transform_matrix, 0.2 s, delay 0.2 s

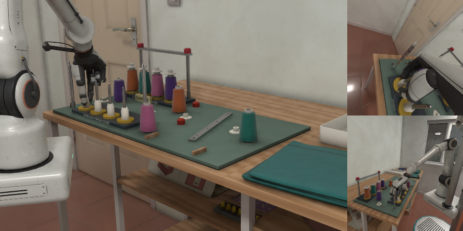R 224 492 69, -1 0 -100, 15 99 0, 35, tips 21 38 176, 33 95 178, 9 94 178, -14 58 88, -31 57 79. Base. Camera 281 -1173 466, 15 95 -28, 99 -17 -3
matrix: -0.989 0.147 -0.008 0.224 0.147 0.989 0.001 0.492 0.008 0.000 -1.000 0.069; gripper: 0.035; thumb: 0.021 0.038 0.176; index: 0.033 0.095 0.178; middle: 0.009 0.094 0.178; ring: -0.014 0.058 0.088; little: -0.031 0.057 0.079
base: 0.000 0.000 0.000

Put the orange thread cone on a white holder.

matrix: -0.989 0.147 -0.008 0.224 0.147 0.989 0.001 0.492 0.008 0.000 -1.000 0.121; gripper: 0.057; thumb: 0.021 0.027 0.176; index: 0.033 0.106 0.178; middle: 0.009 0.105 0.178; ring: -0.014 0.058 0.093; little: -0.031 0.056 0.082
